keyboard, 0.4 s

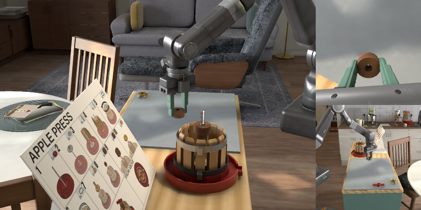R 61 486 1197, 1 100 0, 85 -1 52, 40. Base. Camera 561, 0 36 93, 100 1 0

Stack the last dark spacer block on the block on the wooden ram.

> d12 r53 s77 q2 l1 x9
